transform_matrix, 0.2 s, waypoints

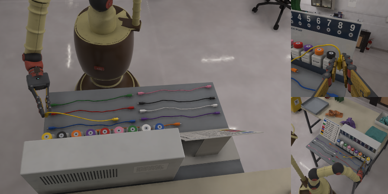R 678 -123 883, 86 45 -24, 50 -84 20, 14. Base. Camera 1243 291 1904, -57 1 -82, -10 99 8
matrix: 0.108 0.496 0.861 0.678 0.294 -0.844 0.449 -0.123 0.950 0.205 -0.237 0.883; gripper: 0.014
base: 0.000 0.000 0.000

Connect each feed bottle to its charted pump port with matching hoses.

matrix: -0.024 0.273 0.962 0.737 0.015 -0.962 0.274 -0.111 1.000 0.021 0.019 0.888; gripper: 0.000
base: 0.001 -0.001 0.000
